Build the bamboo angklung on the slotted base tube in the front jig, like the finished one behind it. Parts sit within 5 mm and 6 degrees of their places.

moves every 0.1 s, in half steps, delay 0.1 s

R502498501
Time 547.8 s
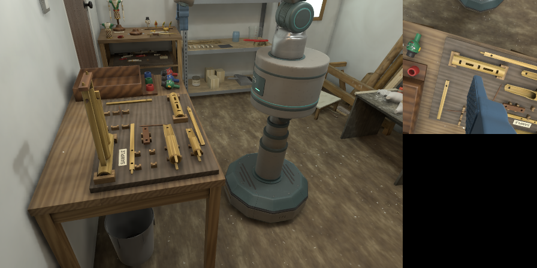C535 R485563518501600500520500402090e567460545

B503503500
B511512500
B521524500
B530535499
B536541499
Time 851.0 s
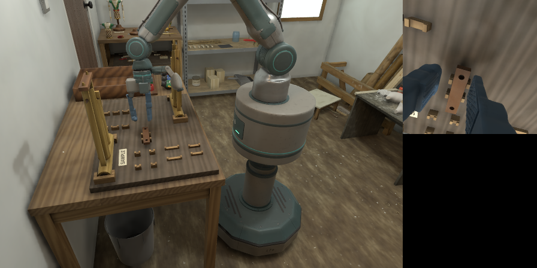C535 R453632457506597475598500522036e515503490

hold
hold
R502506499
R506518495499500502495
R506532493
R507538492499500502494
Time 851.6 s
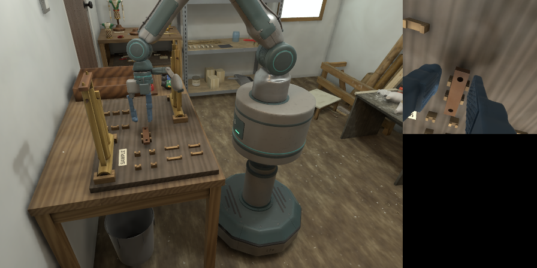C535 R453634457506597475598500522036e515504489

R503536490
R502528492
R499518496500500500500
R501510498
R501504498
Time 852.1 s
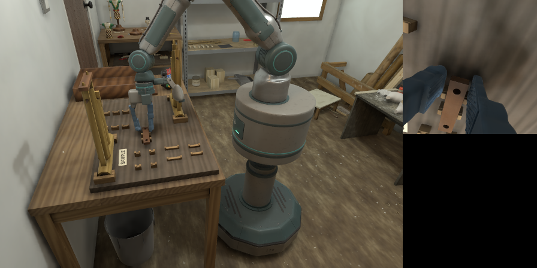C535 R453642455505597475598500522030e510508487

hold
hold
R501498502500500500482
hold
hold
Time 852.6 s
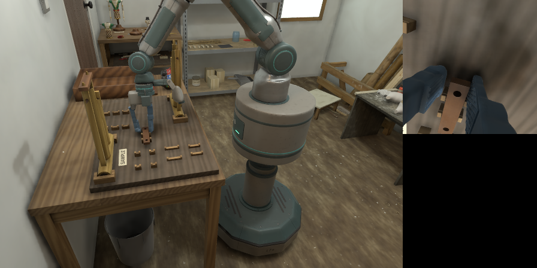C535 R453643455505597475598500522027e510509487

hold
hold
hold
R504492501
R504482501
R504464501502500501500
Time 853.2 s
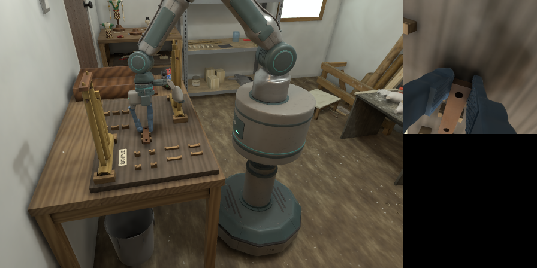C535 R453643455505597475598500522021e510509487

R504448501504502501500
R501430502508510502500
R503416505512518503500
R504400514516522503500
R508392523518520501500
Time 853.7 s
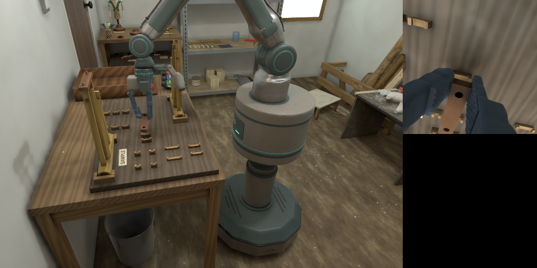C535 R454626456501598481599501513021e519501488

R509386534513516499500
R509384540509508498500
R509386548504502495500
R510388553500498494500
R510390557497494495500
